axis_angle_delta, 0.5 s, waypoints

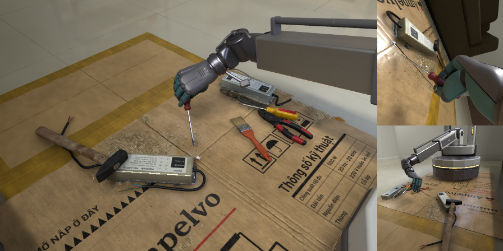R 817 -49 109, 48 15 -86, 5 98 20, 1, tips 15 34 120, 21 55 121, 4 44 121, -13 48 120, -28 50 106. Camera 325 434 655, 51 -53 -68, -72 -69 0

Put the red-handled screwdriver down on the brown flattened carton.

position: -3.2 -2.2 -2.3; rotation: -0.20 0.91 -0.37 15.3; gripper: 0.0; thumb: 0.8 3.3 -1.6; index: -0.2 -2.1 -0.9; middle: 0.2 -1.0 -0.6; ring: 0.0 0.1 0.0
